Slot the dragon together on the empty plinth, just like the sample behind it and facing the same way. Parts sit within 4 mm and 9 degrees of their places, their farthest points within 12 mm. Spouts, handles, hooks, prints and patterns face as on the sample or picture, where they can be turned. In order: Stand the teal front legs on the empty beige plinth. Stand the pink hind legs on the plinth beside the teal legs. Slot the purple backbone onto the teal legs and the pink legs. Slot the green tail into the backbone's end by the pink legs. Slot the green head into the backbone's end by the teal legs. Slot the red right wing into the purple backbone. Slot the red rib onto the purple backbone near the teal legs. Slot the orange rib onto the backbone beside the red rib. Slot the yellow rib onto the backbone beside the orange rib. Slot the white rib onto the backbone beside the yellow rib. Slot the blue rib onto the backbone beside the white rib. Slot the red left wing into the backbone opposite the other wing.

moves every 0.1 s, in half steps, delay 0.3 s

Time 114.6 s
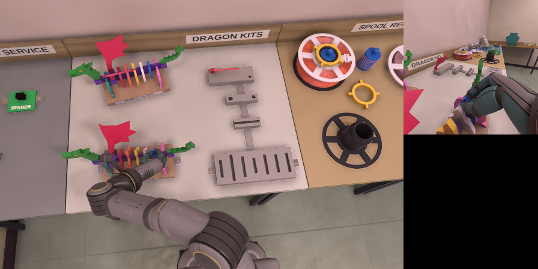C570 R471716316496573568599495512003t514529605i518546606m504545605e512649255

R518454496501486490500t500497499i500504500m500504500
R530456514502476480500t500497500
R544466545501468474500t499499500m500503500
R557478570501466472500i500501500m500503500
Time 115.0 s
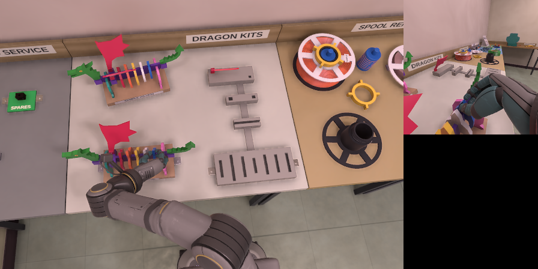C570 R472713315495573568599495513009t514527605i518549605m504548605e513647253

R565486585501464472500t499501500i500501500
R568488590501464472500
R569488590500464470500
R568488590500464470500
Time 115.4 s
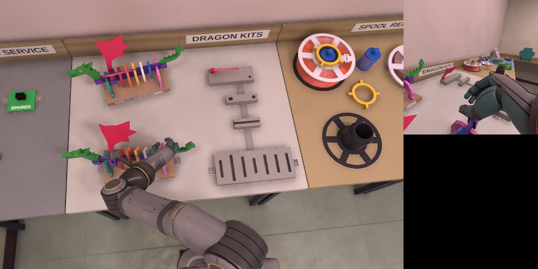C570 R480708323494574567593480531014t514525604i518551605m504552605e519642250

R568490590500464470500
R568490590500464470500
R570488592498462470500
R568488592498462470500t499500500
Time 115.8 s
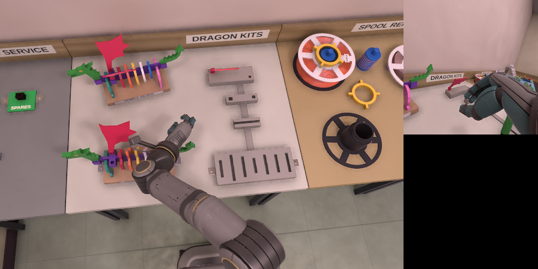C570 R491706339493575566579464550014t513526604i518552605m504553605e525640250

R568488592496462470500
R566492593497464472500
R562498591497464472500
R557506590497464472500
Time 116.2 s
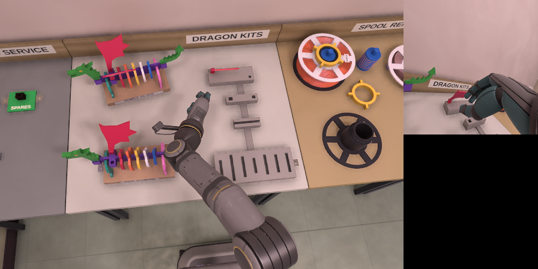C570 R503704355492577563558452566014t513526604i518552605m504553605e530640251

R549518587497462472500
R540530582495462472500
R530544577495462472500
R519552572495462472500
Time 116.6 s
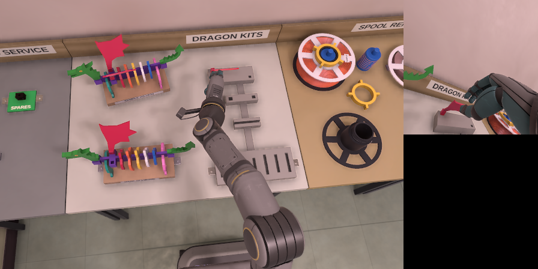C570 R512704368492580560536446576014t512526604i518552605m504553605e535643257

R512560563495466474500
R505560554495470478500
R499554542
R498546532500490496500
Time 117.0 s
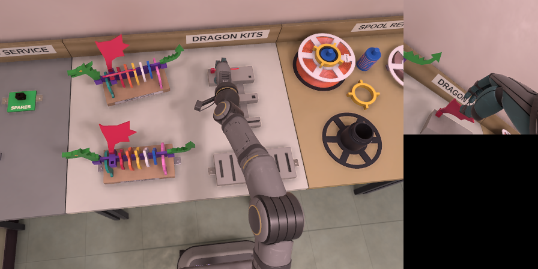C570 R518712383494584554504446584014t512526604i518552605m504553605e539652266

R497538525
R498530520
R499518512502500500500
R501508506
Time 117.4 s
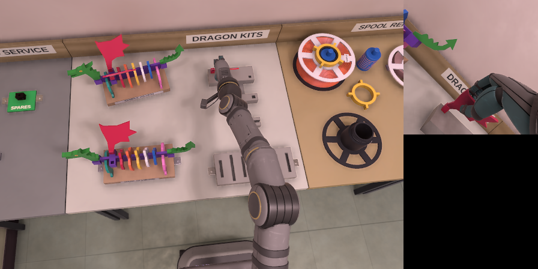C570 R519722390494585552491448585014t512526604i518552605m504553605e542663273

hold
hold
R500500500t500503500i500498500m500498500
R498500502t500505500i500496500m500496500
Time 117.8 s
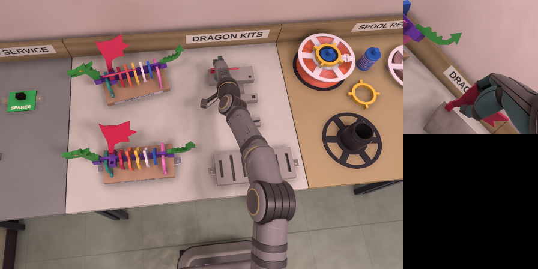C570 R518725393494585553491447584014t512526604i518552605m504553605e542668276

R498502502
R498502502t500505500i500496500m500496500
Rt500504500i500496500m500496500
Rt500504500i500496500m500496500
Ri500495500m500495500
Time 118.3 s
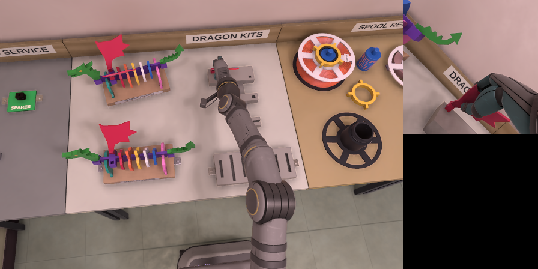C570 R518725393494585553491447584007t513530604i518549605m504550605e541669276

Rt500503499i500498499m500500499
Rt501509497i499495498m500499499
R500498500t502515494i499493496m500497498
R502484500t502515494i499491496m500496498
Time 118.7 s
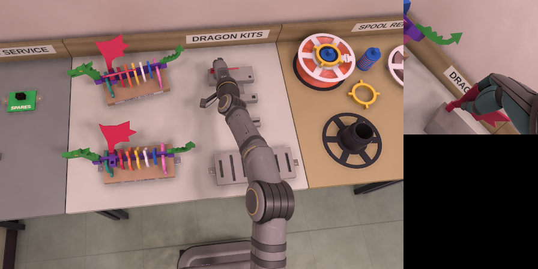C570 R518725393494585553491447584001t512532605i518546606m504546606e541669276

R502466498t502515494m500495498
R499444492i499490496
R492430481
R476428455
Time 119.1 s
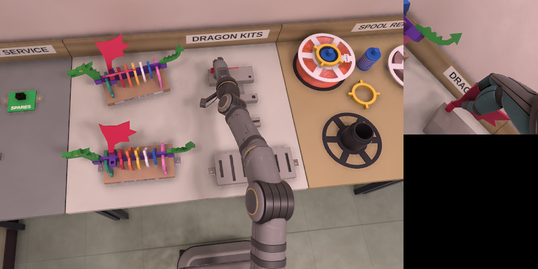C570 R518724393494585553491447584000t513534604i518546605m503546605e541669276

R461436428
R448450408e488412435
R441464396
R438472391
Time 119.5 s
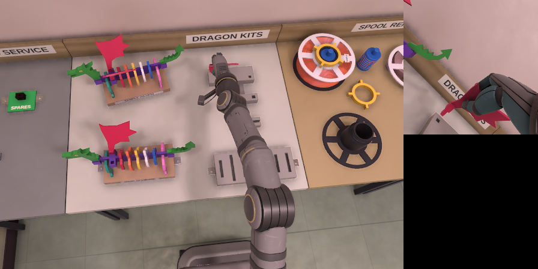C570 R515713388494585553491447584000t513534604i517546605m503546605e539660272

R436476389
R438474389
R436476389500500498500
R436474389
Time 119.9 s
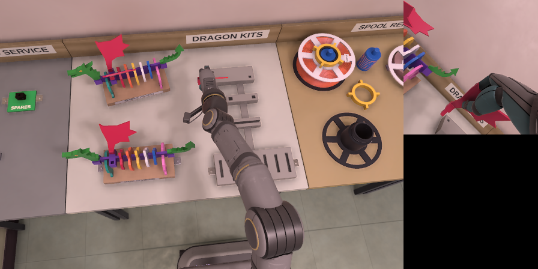C570 R507707373494585553491447584000t513534604i517546605m503546605e536646260

R436476389t501514495
R436474389
R436476389
R434474391
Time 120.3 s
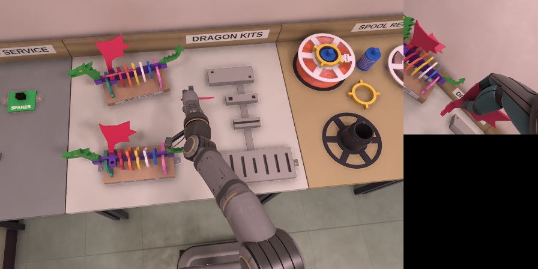C570 R494702351495584554490446584000t513534604i517546605m503546605e532636246

R434476391
R429474396
R425474398
R418472407
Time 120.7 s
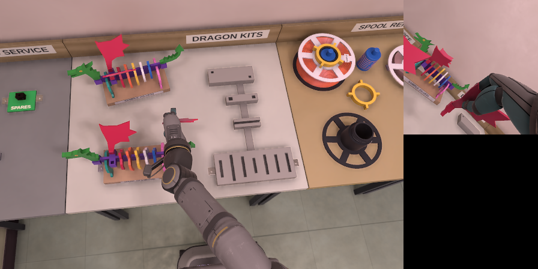C570 R483698332495584554490446584000t512534604i517546605m503546605e531631233

R411472416
R399474434500500498500
R391478453
R394496471
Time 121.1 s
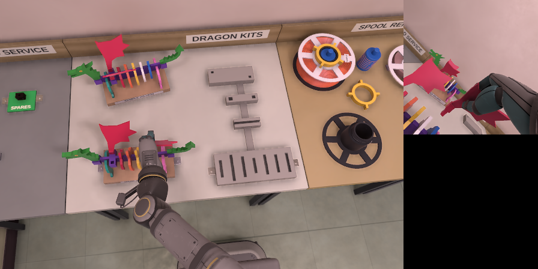C570 R471694316495584553490446584000t512534604i517546605m503546605e531629225

R409514483
R437540492
R463554496
R484552500
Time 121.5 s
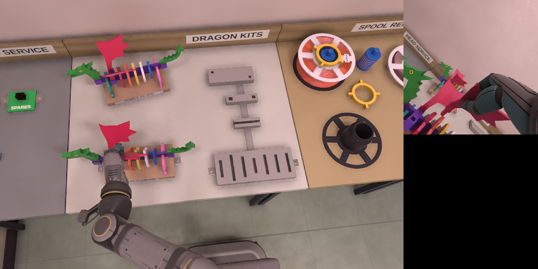C570 R450690306496585553490447584000t512534604i517546605m503546605e525631229

R496540500
R502522502
R502510502
R502502502
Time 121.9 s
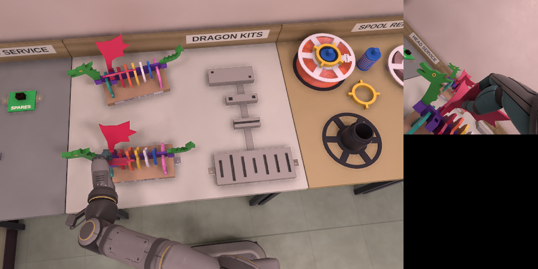C570 R443699305496584553490447584000t512534604i517546605m503546605e517636236

hold
hold
hold
hold
R502498502t500514494m500495497
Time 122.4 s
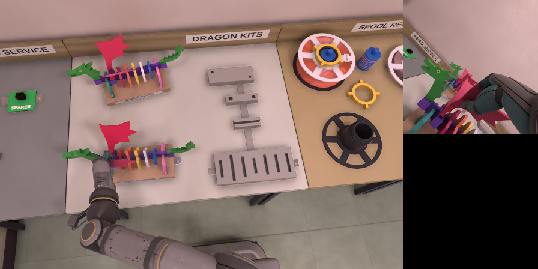C570 R443701305496584553490446584000t512534604i517546605m503546605e516636238

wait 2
R504500501500500498500
hold
R504502501
R504502501500500498500
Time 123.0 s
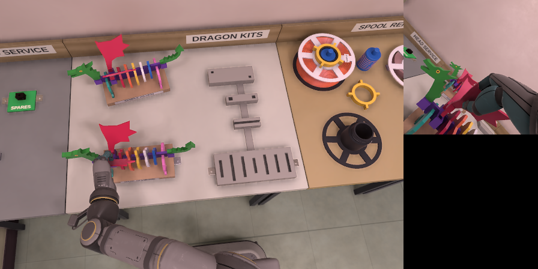C570 R443701305496584553490446584000t512534604i517546605m503546605e516636238

R504504501
R502506502
R502510500
R502510500
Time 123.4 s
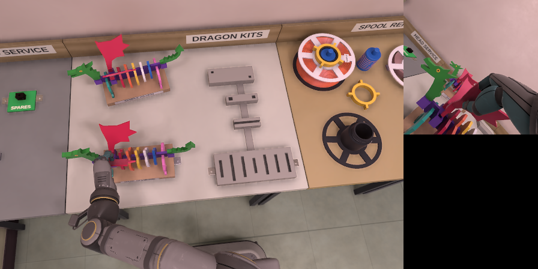C570 R444701305497585553489447584000t512534604i517546605m503546605e516636238

hold
R502506502
hold
hold
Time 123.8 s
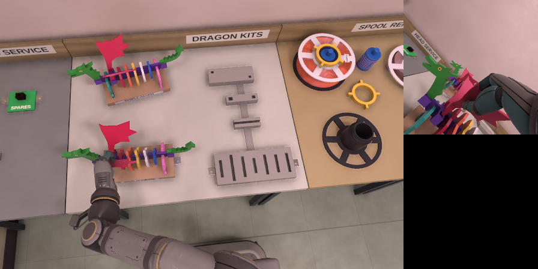C570 R444702305497584554489447584000t512534604i517546605m503546605e516637238

R502494502
R502486502
R502484502500498500500
hold
hold
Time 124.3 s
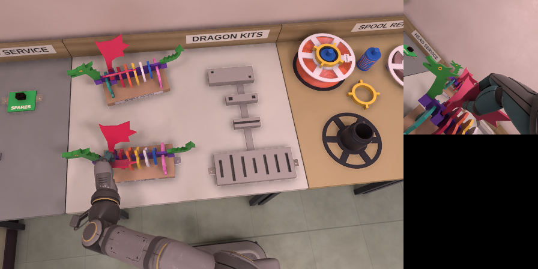C570 R444702305497584554489446584000t511534604i517546605m503546605e516637238

hold
hold
R502500502500500502500
R502502502500500504500
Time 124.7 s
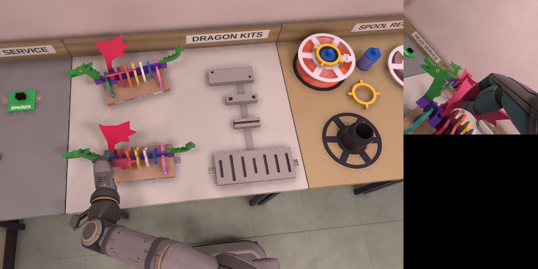C570 R444701305497584554488446584000t511534604i517546605m503546605e517636237

R502504502499500506500
R502504502499500506500
R500506502
R500508502
R502510500
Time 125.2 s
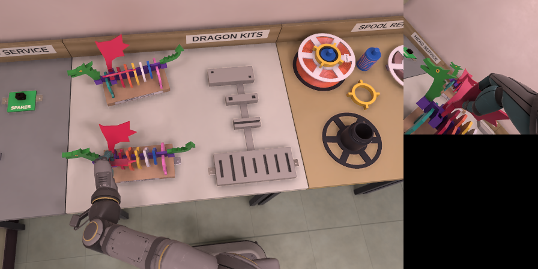C570 R444701305496584554489446584000t511534604i517546605m503546605e517636237

R502510500
hold
hold
hold
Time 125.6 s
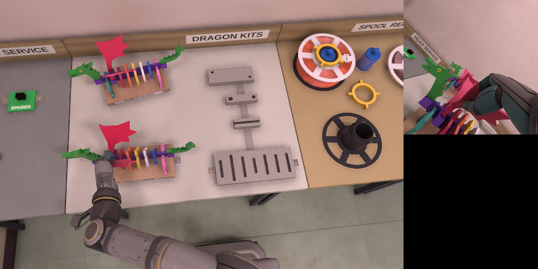C570 R444702305494584553490446584000t511534604i517546605m503546605e516636238

R502508502
R502514502498502498500
R502520502
R500522504
R500520504498500500500
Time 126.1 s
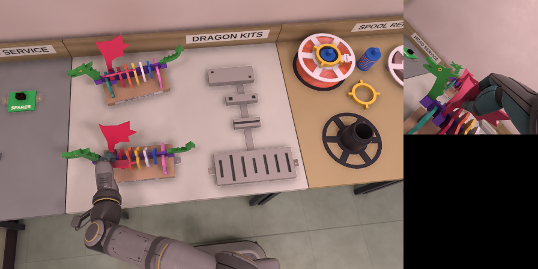C570 R444703305494584554490446584000t511534604i517546605m503546605e516637238

R500520504
R500518504
hold
hold
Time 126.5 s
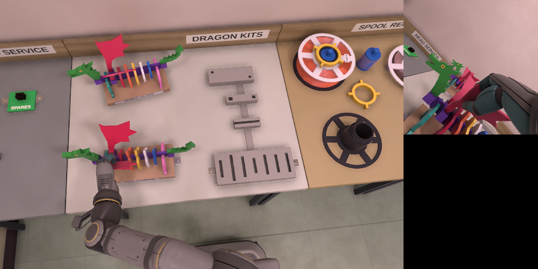C570 R444705304495585553490447584000t511534604i517546605m503546604e515637239

R502506502
hold
Rt501510497i500492497m501496499
R500504504t500503499i500497499m500499500
R500502504t500499500i500501500m500501500
